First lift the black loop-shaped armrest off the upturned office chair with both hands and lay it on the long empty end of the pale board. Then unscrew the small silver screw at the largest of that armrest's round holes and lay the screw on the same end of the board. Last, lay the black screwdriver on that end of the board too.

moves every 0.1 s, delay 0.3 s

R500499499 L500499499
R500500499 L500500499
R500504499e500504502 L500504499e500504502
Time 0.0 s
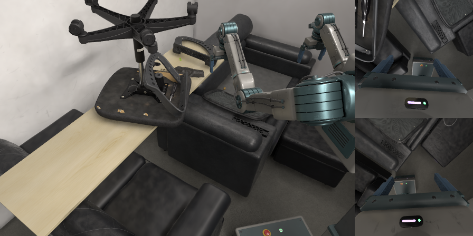C544 R673695563500600500598500519110e689674480 L556695540500600500598500519110e571674457

R500511499e500511502 L501511499e500511502
R500519498e500519502 L501519499e500519502
R500525499e500523501 L501525499e500524501
R500531499e500527500 L500531499e500527500
R500532499e500527500 L500532499e500528500
R500530499e500527501 L500530498e500527501
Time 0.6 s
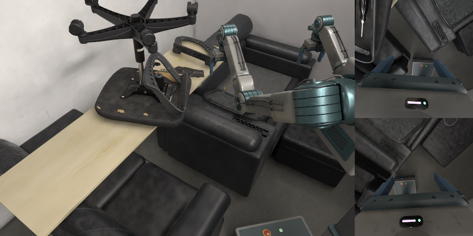C544 R673700563500600500598500519110e689680480 L556700540500600500598500519110e571680457

R500527499e500526501 L500527498e500526501
R501526498e500525502 L500526498e500525501
R501525498e500525501 L500526499e500524502
R501524499e500524502 L500524499e500524502
R500524499e500524502 L500524499e500524502
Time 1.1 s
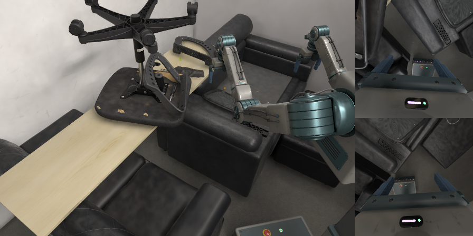C544 R673713563500600500598500519110e689692479 L556713540500600500598500519110e571692457

R500524499e499524502 L500524499e500524502
R500526499e500525501 L501526499e500525501
R500525499e500525502 L501525499e500525502
R500526499e500526502 L501525499e500526502
R500527499e500527502 L500526499e500526502
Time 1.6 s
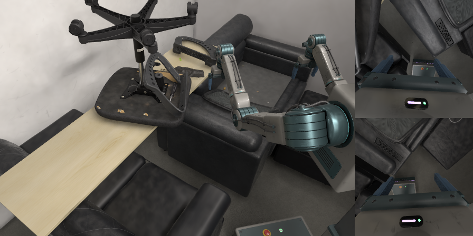C544 R673724563500600500598500519110e689703479 L555724540500600500598500519110e571703457

R500526499e500526502 L500526499e500526502
R500522499e499525502 L500522499e499525502
R500515499e499519503 L500516499e499519503
hold
R500502499
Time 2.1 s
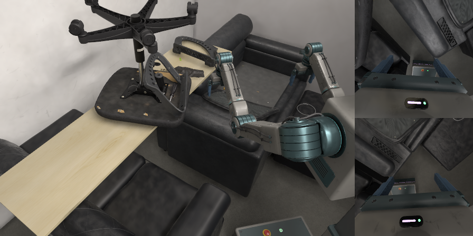C544 R673735563500600500598500519110e689714480 L556735540500600500598500519110e571714457

hold
hold
hold
hold
L495499509506502505460
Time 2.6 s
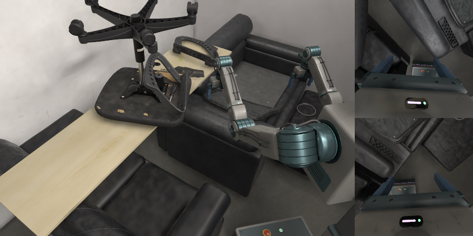C544 R673738563500600500598500519110e689717480 L556738540500600500598500519110e571717458

L491498518511504510460
L487496525515505514460
L485495526516506516500
L480493522516506517460
L476492516516507517462
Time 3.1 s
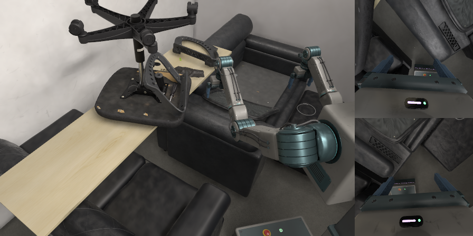C544 R673739563500600500598500519110e689717480 L553738545492599509599507516105e573718457

L471490507515508517500
L466489499513509517500
L460487490511510518500
L455485483510511519500
L452484478510512519500
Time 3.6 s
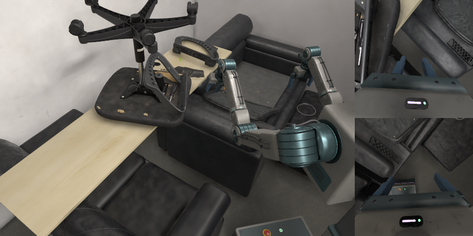C544 R673739563500600500598500519110e689717480 L543736552471590532596527509045e574724453

L450484475509512519500
L450483473509512519500
L453483475508511518500
L467487482506508513500
L483492490
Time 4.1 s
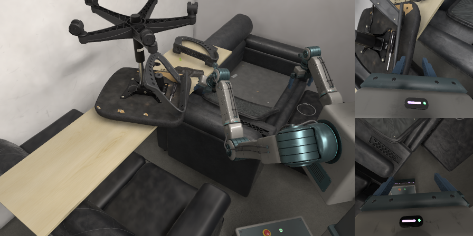C544 R673739563500600500598500519110e689717480 L523730544456575550586551499045e563733439

R501499499
hold
hold
hold
hold
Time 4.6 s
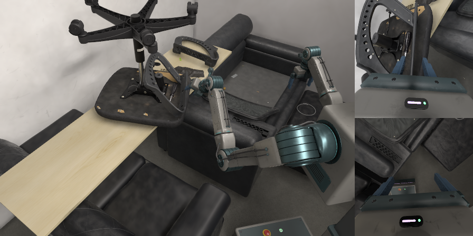C544 R673739563500600500598500519110e689717480 L515727539452567557579561496045e555736431

hold
L501498498
hold
hold
hold
L491511509
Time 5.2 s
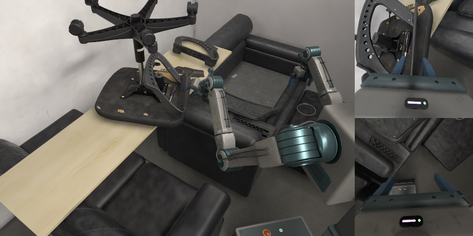C544 R673739563500600500598500519110e689717480 L514727539452567557579561496045e555736431

L482523520501501500497
L477530525
L478528524
L481524521
L485520517
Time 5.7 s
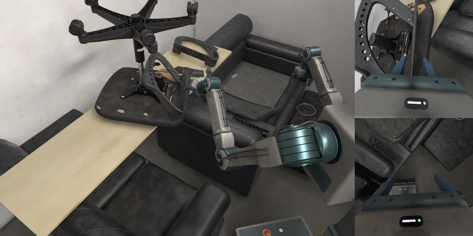C544 R673739563500600500598500519110e689717480 L510733544452567557579561496045e554735432

L491512511
L496505505
hold
L500499500
L500498499500500500497
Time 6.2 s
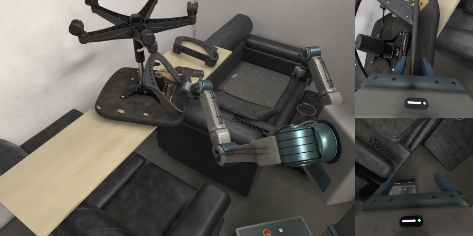C544 R673739563500600500598500519110e689717480 L504741551452566558579561496042e552732435

L500498499500500500460
L501498499500500500460
L501498499500500500460
L501498499500500500460
hold
hold
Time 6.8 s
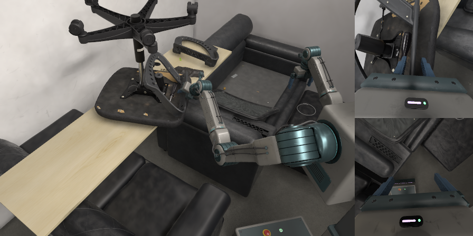C544 R673739563500600500598500519110e689717480 L504741551452566558579561496018e552732435

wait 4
L506502492499502508500
L511504484498503516500
L515503476497504522500
L516503471496504523500
L512502464496503520500
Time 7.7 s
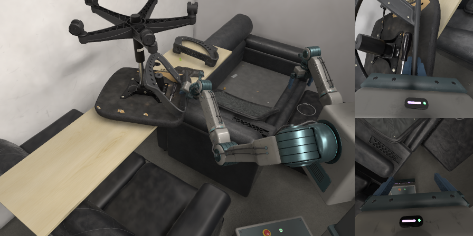C544 R673739563500600500598500519110e689717480 L504741550450564558577563496011e554734433

L507502456496501517500
L503502448497498514500
L500502441498496511500
L498502438499495510500
L497502437499495510500
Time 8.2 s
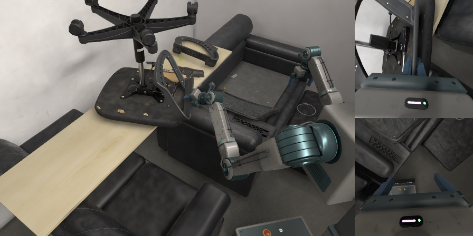C544 R673739563500600500598500519110e689717480 L509742537436549560556583492012e562745417

L497503438499494510500
L497503438499494510500
L498503440500494509500
L499504444500493508500
L505503457500490503500
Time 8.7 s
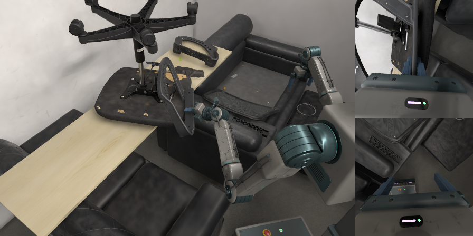C544 R673739563500600500598500519110e689717480 L508743512426538556544590497012e562751394

L512503473500487499500
L519501491501484494500
R498501501500500501500 L524500504501481492500
R479505508502501507500 L526499512502480490500
R457510515504501514500 L527498516502480489500
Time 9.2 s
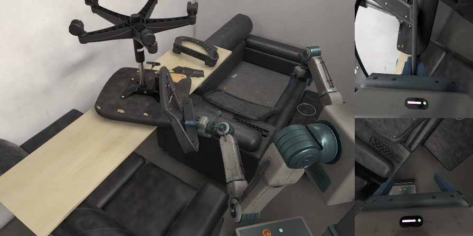C544 R673738562500600500598500519110e689717480 L510745493417532546539592505012e569754383

R441514519505501519500 L525497518503481488500
R436514519504501521500 L524497519504481489500
R439512515503502522500 L523496521505481490500
R444508509501502522500 L523496522505481490500
R451505501498502522500 L522496523506481490500
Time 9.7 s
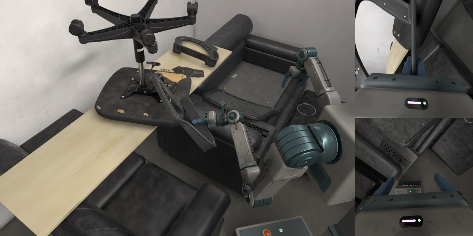C544 R660742568485599504597514518110e685715481 L520745498413545521549584523013e585752405

R457501495496502522500 L521496523507481491500
R462498489494502522500 L519497524508481492500
R466496485492501522500 L517496525508481492500
R468494483491501522500 L516496526508481492500
R469493482490500522500 L514496526508481493500
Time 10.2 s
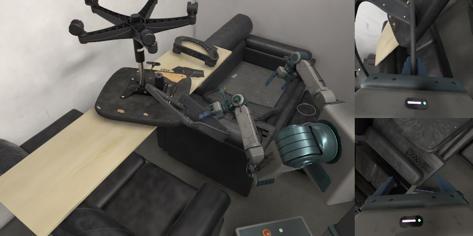C544 R638746570456590503589543515110e682714481 L529744507417556500550573546013e590744425

R470493483490501523500 L513496526509480494500
R470493483490501523500 L511496527509480494500
R471493483491501522500 L510496527510480494500
R470492482491500522500 L509497528510481495500
R470492482491500522500 L507497528510481496500
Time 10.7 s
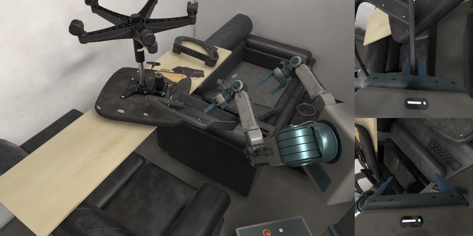C544 R624744564430571493571570506110e683717479 L535744519427566485540560569014e588733443

R471492483490500522500 L506497528510481496500
R472492483490501522500 L505497528510481497500
R472492484490501522500 L504497528511480497500
R472491484490501522500 L503497528511480498500
R473491484491501522500 L501496528511480497500
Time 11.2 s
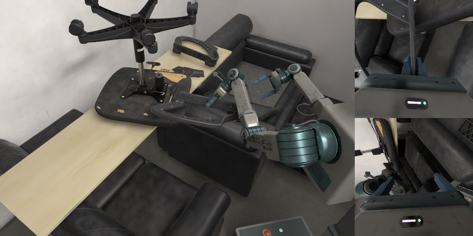C544 R611741557411544486545589495110e682720476 L539743531437574476520544587014e583720457

R473491483491501522500 L499495528511480498500
R475492484491501521500 L498494526510482497500
R483493489493500515500 L499495518507487498500
R491495494
hold
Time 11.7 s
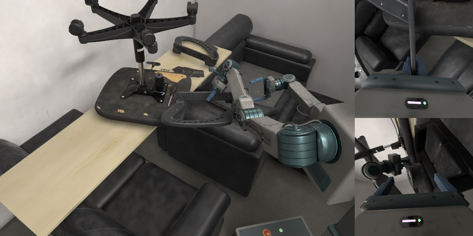C544 R600738551402512483515597481110e678722472 L539743543447580472492528596014e578702469

hold
hold
hold
hold
hold
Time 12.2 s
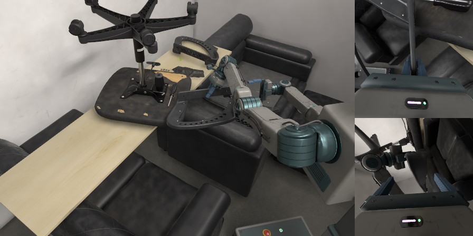C544 R596737549402501483505597477110e676722472 L538743547450582472484522596014e577697472

R501497497 L502496497
hold
hold
R501498497
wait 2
L501496497
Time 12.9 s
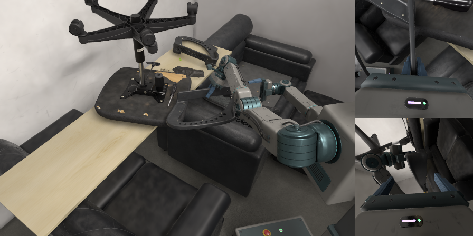C544 R596737549402502483506597477110e676722472 L539742547450582473484522596014e577698471

R497501500502502501500
R488508503505505504500
R478514505506508506500
R472513505506507506500
R469508502504505504500
R468502499503503502500
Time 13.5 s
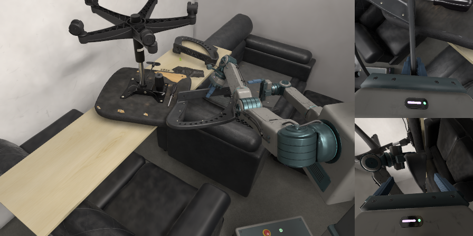C544 R594739549401500486503598479110e675722472 L539742547450582473484522596014e577698471

R472499496
R481497496
hold
hold
hold
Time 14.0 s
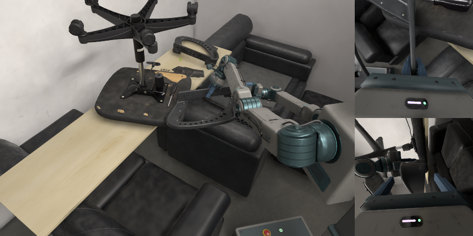C544 R581742550400495492496599484110e668715475 L539742547450582473484522596014e577698471

R502498498500500500460
R501498498500500500460
R501498498500500500460
hold
R502497497
R502497497500500500460
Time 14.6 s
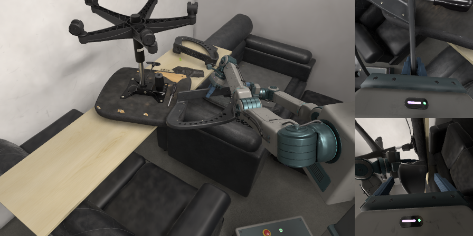C544 R580742550400495492497599484110e668714475 L539742547450582473484522596014e577698471

R502497497500500500460
R501497498500500500460
R501497498500500500460
R501497498500500500460
R501497498500500501490
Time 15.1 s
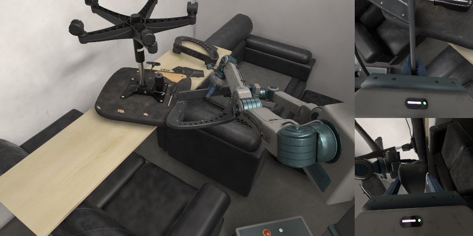C544 R580742550400496492497599484070e668715475 L539742547450582473484522596014e577698471

R501497497500500501490
R501497497500500500490
hold
hold
hold
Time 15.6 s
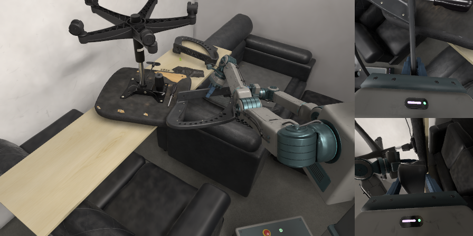C544 R580742550400496492497599484064e668714475 L538742547450582473484522596014e577698471

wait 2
R501497498
R501496498500500501500 L501496497
R498487494503500504500 L498483494502500505500
R495475488505501508500 L494466490505499512500
R492465483507502511500 L491450485508498518500
R491460481508502512500 L490443482510498521500
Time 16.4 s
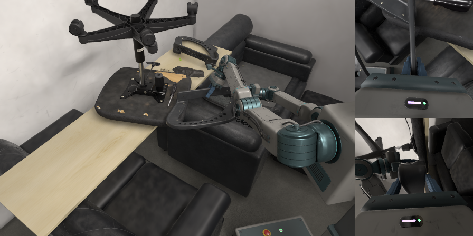C544 R580742550400496492497599484064e668715475 L538742547450582473484522596014e577699471

R491464482509501511500 L490449481510497520500
R491473484509501509500 L489461482510496518500
R492488485508500505500 L489482482510496514500
R493501486509499501500 L489502482510496509500
R494512486509499498500 L490518482509497503500
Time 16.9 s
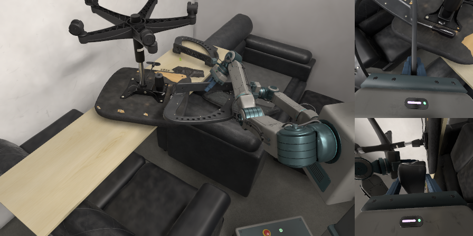C544 R576729544402483493483598496064e664723465 L535724541434573482477504597012e581710464

R494518486509498496500 L490527482508498499500
R494522485508498496500 L490531482508499496500
R494523485507498496500 L491533483508499495500
R496524488505499497500 L494532487506500495500
R499525492 L497530492504501495500
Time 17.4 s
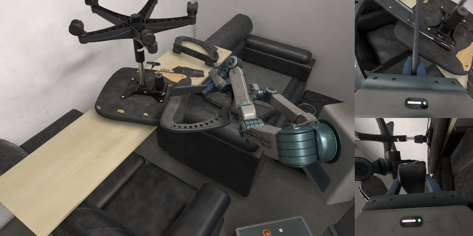C544 R572733539402486490485598509064e662724463 L530728535431572490472487595011e580722455

R502519496 L500521496
hold
hold
R503500500
L501503499
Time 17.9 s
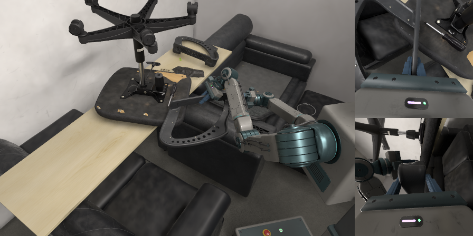C544 R570742536401491488489598515064e662723463 L528739531435576494471482594011e578727449

hold
R503498500500500500540
R503498500500500499540
R503498500500500499540
R503498500500500499540
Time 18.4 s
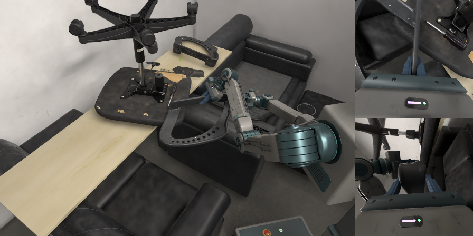C544 R570743536401490488488598515064e662723464 L528740531435576495471482594011e578728449

R503498500500500500540
R501499499500500500526 L501500499500500497500
hold
L501498499
R508499500
R526501502
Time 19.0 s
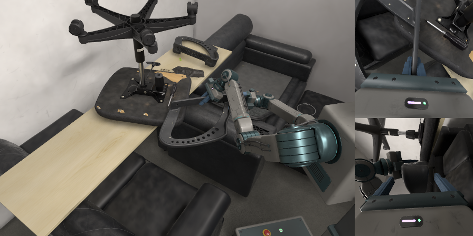C544 R570743536401490488488598515110e662723464 L528741531435576495472481594011e578728449

R543503504 L496498495
R552503505 L482497486500501497500
R548503505 L467496476500502496500
R531501502 L457497469499503495500
L453497467499503494500
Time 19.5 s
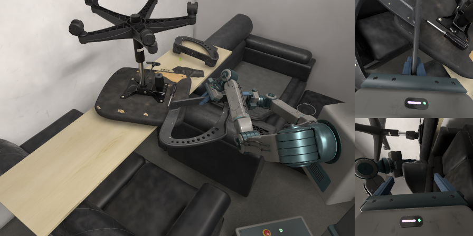C544 R579744537401491488489598515110e668728462 L527741530436576495471481594011e576729448

L453497469498503494500
L453496471498503493500
L453496473498503492500
L452496473498503491500
L451497474498504490500
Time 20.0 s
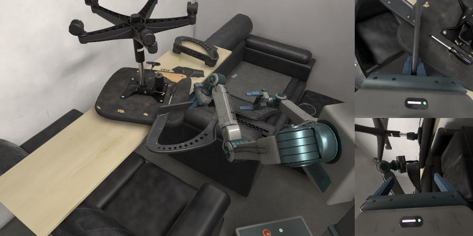C544 R589745538401491488489598515110e673730461 L509740519441581499474483595011e558732437

L450498473498504490500
L450496473497504492500
L451499473497503493500
L451501475497503493500
L451502474497503494500
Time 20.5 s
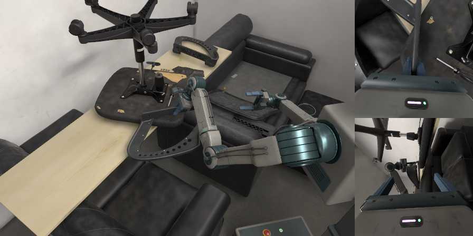C544 R589745538401490488489598515110e673730461 L489740509453588502478486597011e534728426

L452505473496503495500
L452508474498503494500
L451504477498504494500
L450502481498506495500
L448502488498509498500
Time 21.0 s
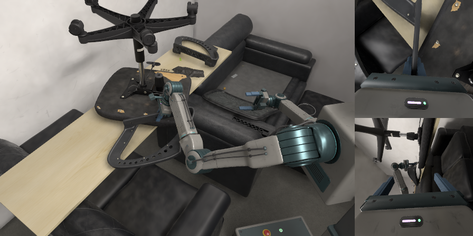C544 R589745538401490488489598515110e673730461 L467742498461592501482491598011e517720416

L448507494498512501500
L447511499498513503500
L447514502497514504500
L447515502497514505500
L447515502497514506500
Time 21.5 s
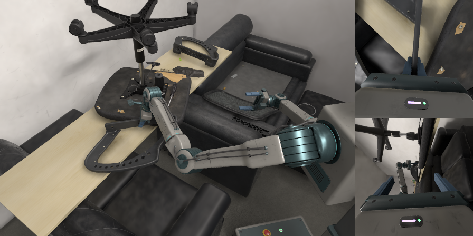C544 R589745538401491488489598515110e673730461 L445746493464593503494494600011e509712414

L447514502497515507500
L454512502497513506500
L472506502
L489501502
L499498501
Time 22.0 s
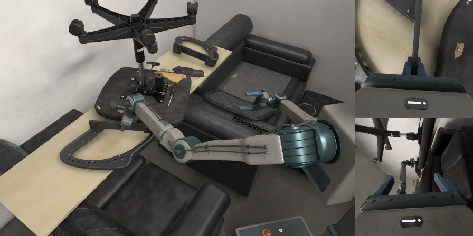C544 R589745538401491488489598515110e673730461 L421754494458590508515498599011e507701425

hold
hold
hold
L501498500501501502500
R502498500
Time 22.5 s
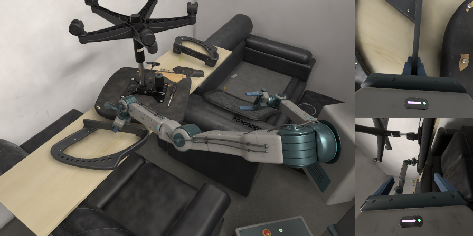C544 R589745538401490488489598515110e673730461 L416755494457590508520501598011e507697429

hold
hold
hold
L501498500501501501533
hold
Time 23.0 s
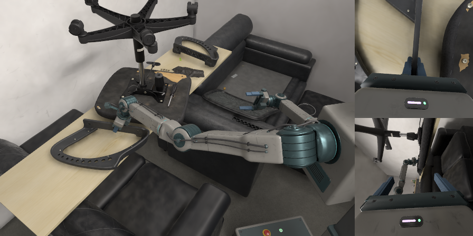C544 R589745539401490488489598515110e673730461 L416755494456590508520501598011e507697429

hold
hold
hold
hold
L502496498501500501500
R501498499 L505479497
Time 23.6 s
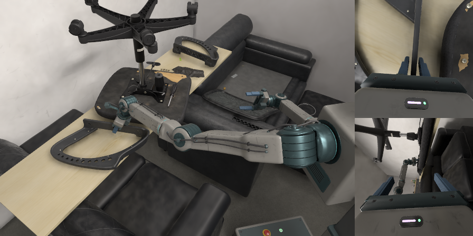C544 R589745539401490488489598515110e673730461 L416755495456589508520501598044e507697429

L508457497
L516444503501503500500
L524446510501507500500
L536459523501513501500
L545472535501518502500
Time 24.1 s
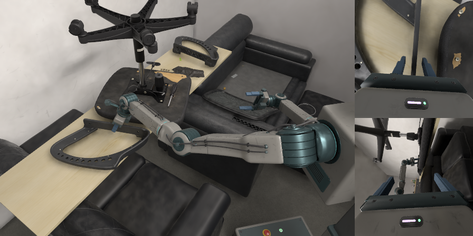C544 R589745539401490488489598515110e673730462 L418745495455589510521500598044e506700424

L552481543502522502500
L556485547502524502500
L556485546502524502500
L556486546502524502500
L554487544502524502500
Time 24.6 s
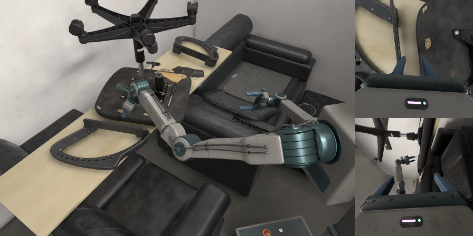C544 R589745539401490488489598515110e673730462 L436733509457587523545499589044e509705423

L552489542502524502500
L549491539502524502500
L546492536503525502500
L543494533503525501500
L541496530503524501500
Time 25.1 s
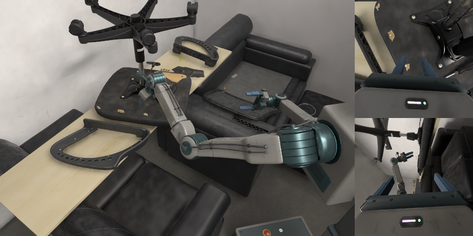C544 R589745539401490488489598515110e673730462 L458729527465586538573499569044e517710429

L538499526502524501500
L536501524502524502500
L532503520502524502500
L529505518502524502500
L527506516502524501500
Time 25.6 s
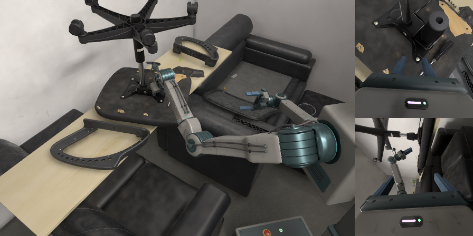C544 R589745539401490488489598515110e673730461 L474729540480584551592499539044e522712434

L527506515502524501500
L527507514502524501500
L527507514502524501500
L520505510502518501500
hold
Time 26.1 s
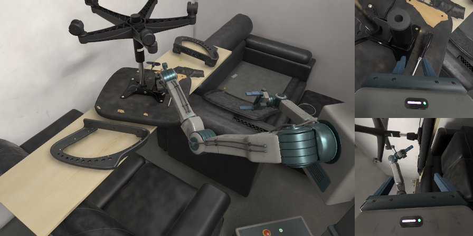C544 R589745539401491488489598515110e673730461 L486732547497582557600500505044e525712437

hold
L502498499
hold
hold
hold
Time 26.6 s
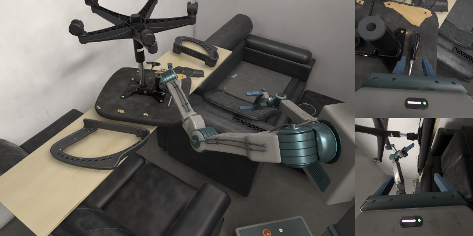C544 R589745539401490488489598515110e673730461 L491733550506581559599501489044e526712439

hold
L502498500
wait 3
L501512509497498501500
L502524518495496501500
L503533524495496501500
